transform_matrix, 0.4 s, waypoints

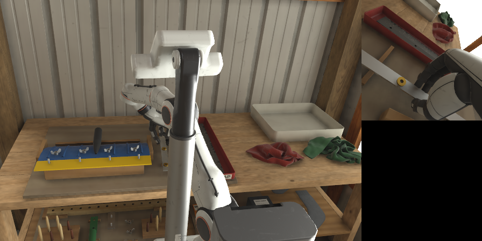R 697 92 64, 0 -4 -100, -4 -100 4, 22, tips 22 46 176, 33 90 178, 8 89 178, -14 58 84, -30 57 76. Base. Camera -583 269 861, 87 -18 -47, -17 -98 6
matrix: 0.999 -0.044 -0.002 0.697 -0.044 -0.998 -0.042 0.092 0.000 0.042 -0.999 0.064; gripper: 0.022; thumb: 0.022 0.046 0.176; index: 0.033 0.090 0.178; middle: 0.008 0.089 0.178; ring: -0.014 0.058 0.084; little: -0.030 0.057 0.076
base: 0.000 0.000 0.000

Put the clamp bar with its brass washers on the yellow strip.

matrix: 0.999 -0.042 0.000 0.697 -0.042 -0.998 -0.036 0.092 0.001 0.036 -0.999 0.082; gripper: 0.008; thumb: 0.023 0.067 0.170; index: 0.032 0.079 0.175; middle: 0.008 0.079 0.174; ring: -0.015 0.059 0.080; little: -0.030 0.058 0.073
